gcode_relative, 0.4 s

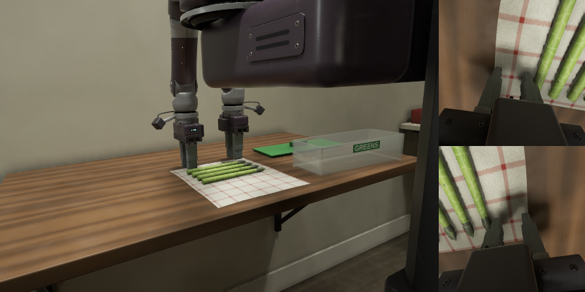R 514 -70 26, 1 0 -100, 100 0 1, 30. L 515 81 17, 0 0 -100, -100 0 0, 30. Base. Camera -251 383 250, 86 -45 -22, -47 -88 -4

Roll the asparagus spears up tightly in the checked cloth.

T1 G91 G1 X-0.6 Y0.1 Z-7.6
T2 G91 G1 X-0.1 Y-0.1 Z-7.1
